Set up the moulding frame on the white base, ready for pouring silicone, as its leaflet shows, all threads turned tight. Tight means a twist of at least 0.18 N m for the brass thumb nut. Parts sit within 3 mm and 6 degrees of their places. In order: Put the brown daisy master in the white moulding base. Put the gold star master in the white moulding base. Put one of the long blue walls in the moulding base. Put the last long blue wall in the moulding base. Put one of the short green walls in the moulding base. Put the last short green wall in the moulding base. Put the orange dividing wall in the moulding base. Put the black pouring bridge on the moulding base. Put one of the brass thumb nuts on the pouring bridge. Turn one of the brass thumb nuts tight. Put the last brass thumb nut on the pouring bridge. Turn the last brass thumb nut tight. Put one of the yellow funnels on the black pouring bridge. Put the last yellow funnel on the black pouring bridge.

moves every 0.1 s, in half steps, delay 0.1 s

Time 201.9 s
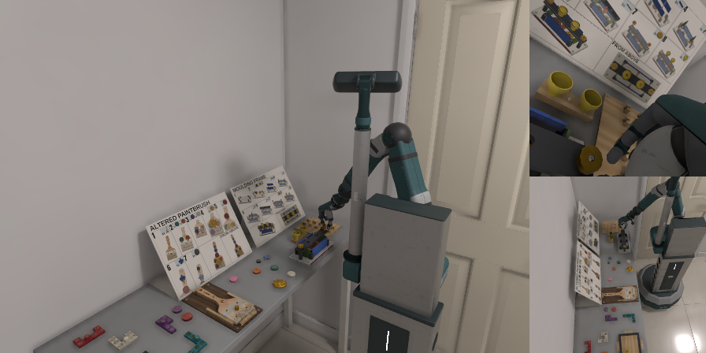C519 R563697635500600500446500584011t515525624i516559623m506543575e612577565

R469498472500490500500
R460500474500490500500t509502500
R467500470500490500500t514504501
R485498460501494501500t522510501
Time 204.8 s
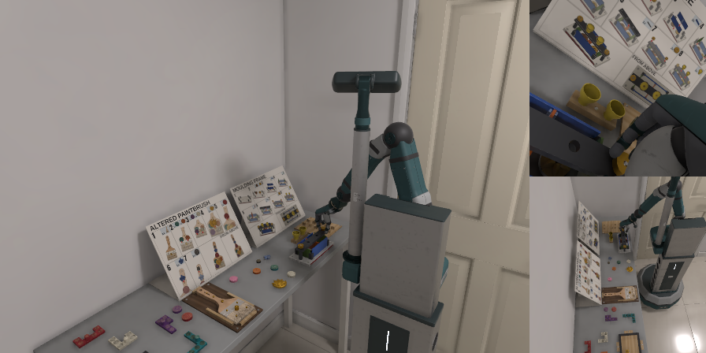C519 R560697624500600500441500581014t515525624i515565625m506543575e614575560

R517500525i490517500
R517500525i490518500
Ri495505499
Ri501490499
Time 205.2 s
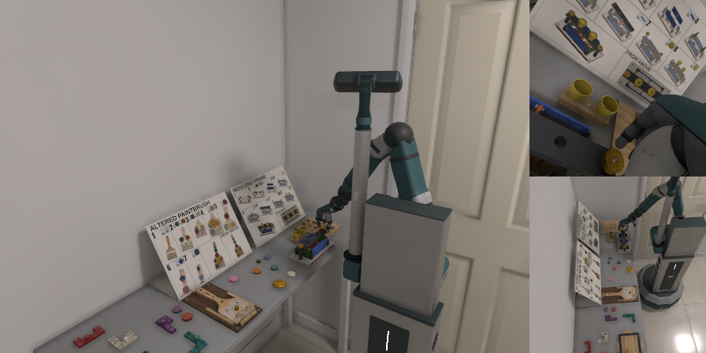C519 R562697628500600500442500582023t515525624i513582626m506543575e614575561

Ri502487499
R501500501500500500500i502489499
hold
R500500500i501495500
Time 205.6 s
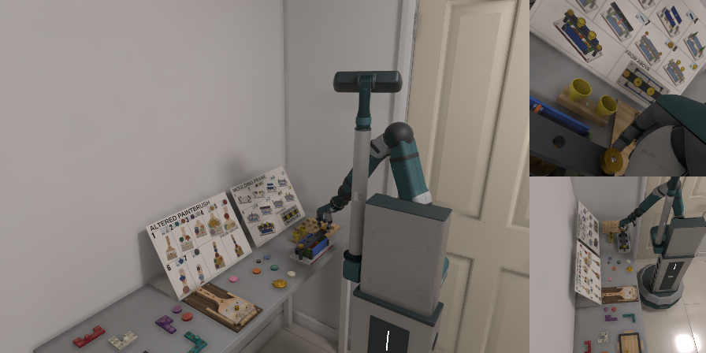C519 R562697627500600500442500582018t515525624i515572625m506543574e614575561

R500500506i501495500
R495500507i501494499
R485500498500496500500i500495499
R477500486500492500500
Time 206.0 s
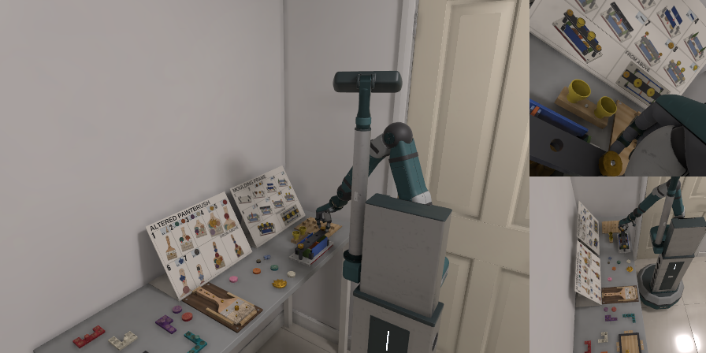C519 R560697628500600500441500581015t515525624i516567625m506543574e613576562

R483500475500492500500i499500500
R491500470500494500500i500502500
R501498472500496500500
R509498478
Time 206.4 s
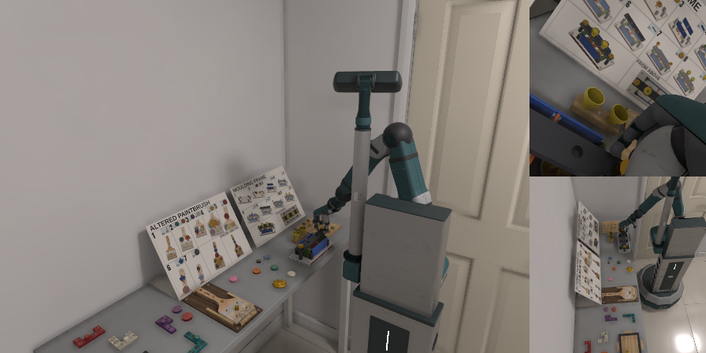C519 R559697623500600500438500578015t515525624i516568625m506543574e613575560

R515500484
R517500492500502500500
R517500506500506500500
R515500519500506500500
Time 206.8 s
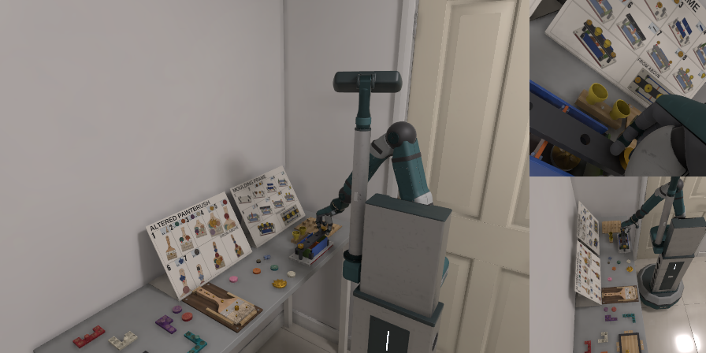C519 R562697621500600500439500579016t515525624i516568625m506543575e615574558

R512500522500506500500
R512500522500506500500i498503501
R512500522
R515500522500504500500i497508502
